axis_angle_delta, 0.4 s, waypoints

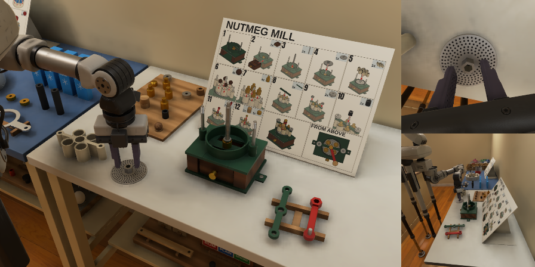R 498 -140 32, 0 0 -100, 33 -94 0, 34. Base. Camera -114 -543 645, 75 27 -60, 33 -95 -1

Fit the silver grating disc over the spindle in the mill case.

position: 0.0 0.0 -1.0; rotation: 0.44 -0.56 -0.70 0.4; gripper: 0.0
